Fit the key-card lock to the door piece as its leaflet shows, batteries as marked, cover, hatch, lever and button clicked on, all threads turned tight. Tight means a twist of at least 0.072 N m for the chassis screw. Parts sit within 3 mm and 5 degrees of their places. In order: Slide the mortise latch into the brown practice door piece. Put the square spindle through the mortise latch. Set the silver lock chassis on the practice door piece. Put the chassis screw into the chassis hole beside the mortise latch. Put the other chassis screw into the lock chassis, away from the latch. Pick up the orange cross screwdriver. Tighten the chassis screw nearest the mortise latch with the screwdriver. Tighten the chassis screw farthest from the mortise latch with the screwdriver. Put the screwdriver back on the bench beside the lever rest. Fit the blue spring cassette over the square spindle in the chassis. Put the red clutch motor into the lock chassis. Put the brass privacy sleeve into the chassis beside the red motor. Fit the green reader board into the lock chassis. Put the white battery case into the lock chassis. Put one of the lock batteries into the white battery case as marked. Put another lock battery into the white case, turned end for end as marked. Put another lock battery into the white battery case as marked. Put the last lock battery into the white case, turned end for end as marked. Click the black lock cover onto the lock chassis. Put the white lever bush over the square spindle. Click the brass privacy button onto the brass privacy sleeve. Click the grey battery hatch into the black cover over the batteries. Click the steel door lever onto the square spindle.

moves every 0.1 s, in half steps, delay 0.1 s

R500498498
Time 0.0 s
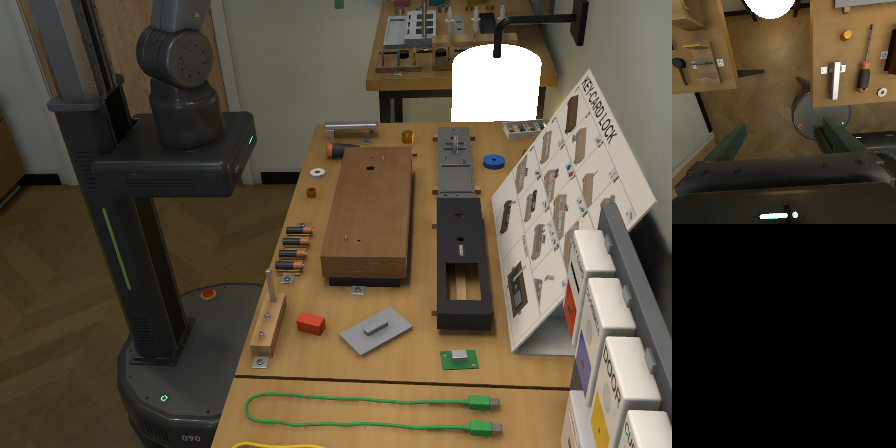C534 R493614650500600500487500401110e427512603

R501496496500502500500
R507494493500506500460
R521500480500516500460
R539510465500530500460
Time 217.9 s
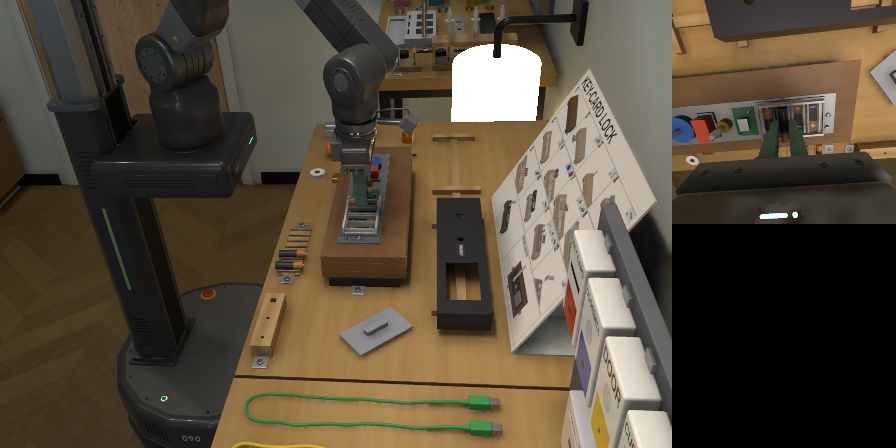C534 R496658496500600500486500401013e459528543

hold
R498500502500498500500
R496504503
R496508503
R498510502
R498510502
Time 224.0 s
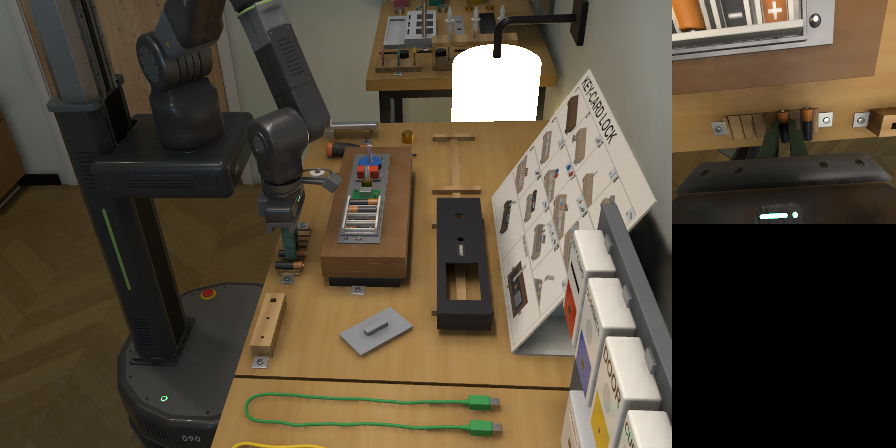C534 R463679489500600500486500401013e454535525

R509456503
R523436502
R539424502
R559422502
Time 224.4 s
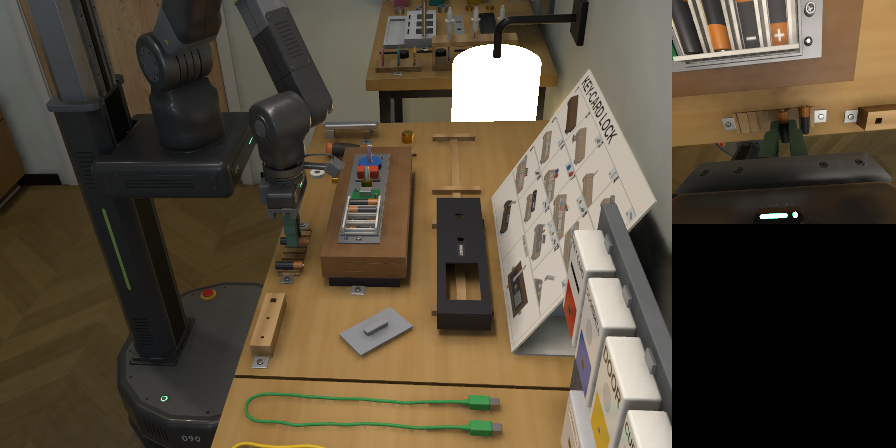C534 R466670489500600500486500401013e451530531

R576432504
R590452505500498500500
R594474505
R580496505
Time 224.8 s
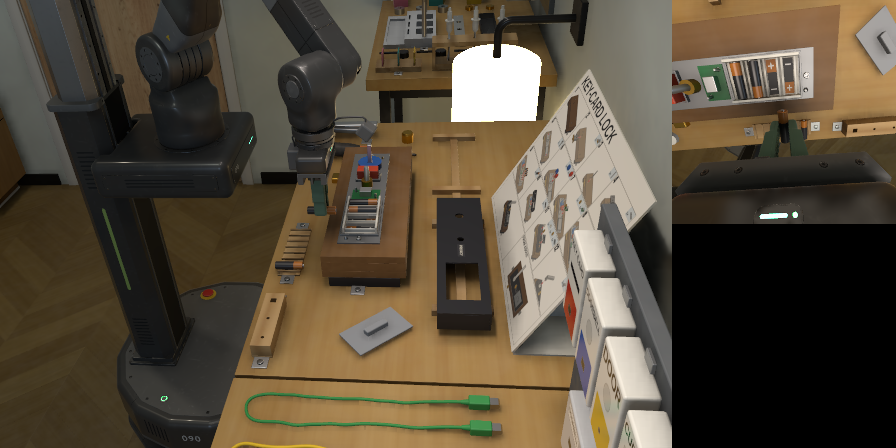C534 R481656490500600500487500401013e451526539

R560508504
R533512503
R512510502
R502506502
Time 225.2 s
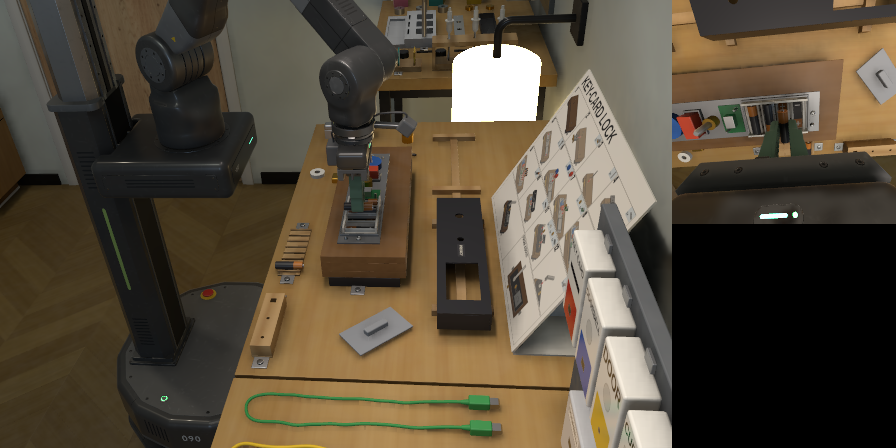C534 R495657490499600500487500401013e458529540

hold
hold
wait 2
R496500503
R498504502
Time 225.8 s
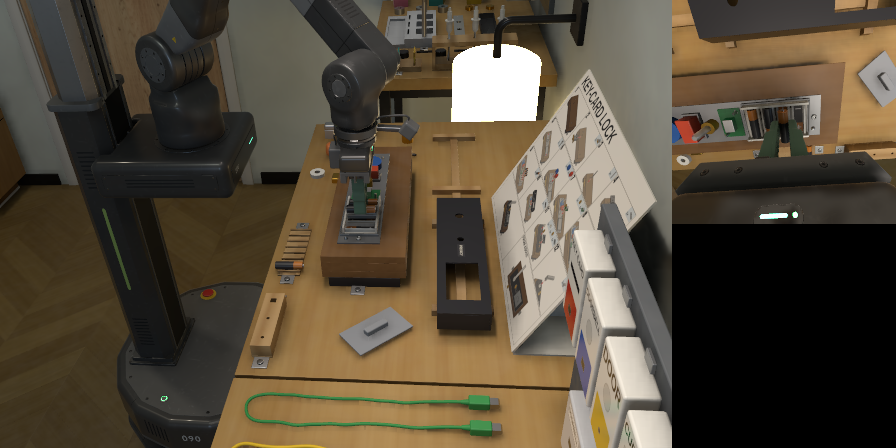C534 R495658490500600500487500401013e459530539

R498508502
R498510500
R498510500
R498510502
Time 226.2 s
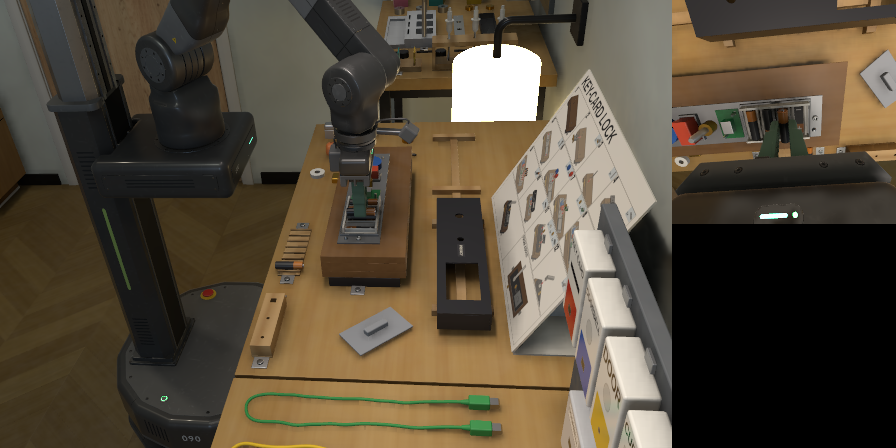C534 R495660490500600500487500401013e459531539

R498508502
R498508502
hold
hold
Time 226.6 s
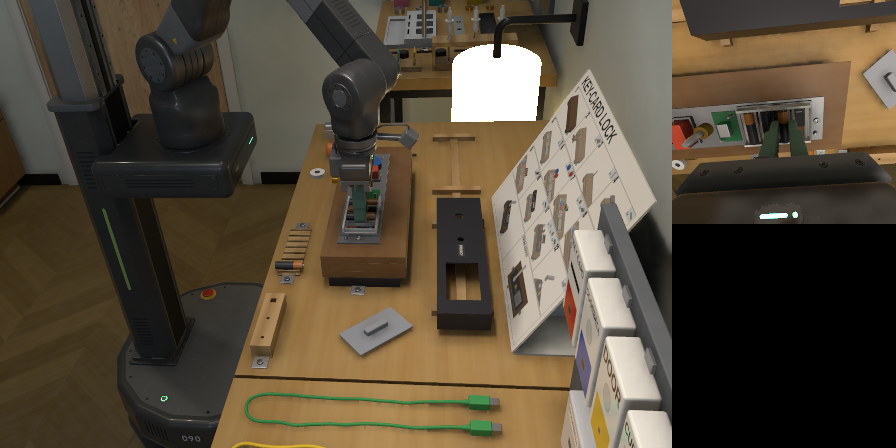C534 R495662490500600500487500401013e460532538

hold
R498498502500500498510
R498498502500500498503
R498496502500500500500
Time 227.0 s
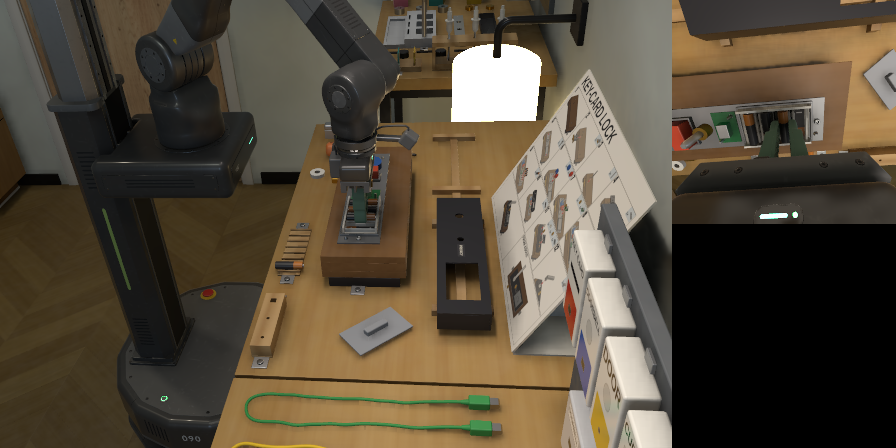C534 R495663490500600500487500401013e461532538

R498492502
R498488502
R498486502
R496484501
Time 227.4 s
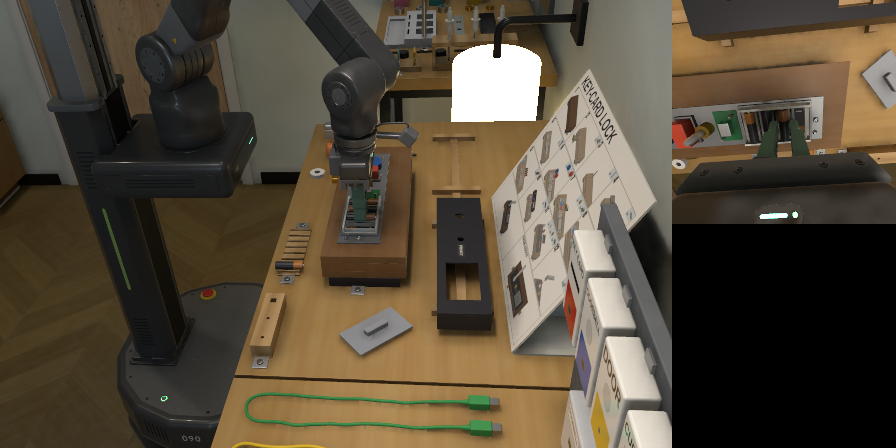C534 R495661490500600500487500401016e460531538

R492482499
R475482496500500500506
R452484490
R424498480
